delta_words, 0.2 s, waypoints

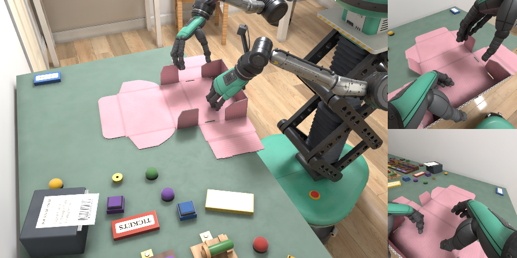R 4 580 939, 21 88 -43, -89 -1 -46, 77, tips 15 3 126, 21 94 126, 4 95 126, -12 94 122, -28 96 107. L 105 645 862, 20 87 45, 94 -30 15, 75, tips 20 0 126, 21 -87 127, 4 -94 125, -9 -96 120, -28 -95 107. Base. Camera 1482, 0 68 74, 100 0 0

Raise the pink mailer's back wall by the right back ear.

R left 17 up 15 near 5 tipnear 6 cw 4 tipright 6 close 2t499498499i500497500m500495500r500496500l500496502 L right 3 down 19 near 1 tipaway 1 tipright 2 close 20t496483501i500501500m500501500r497503502l500500500 B500500500
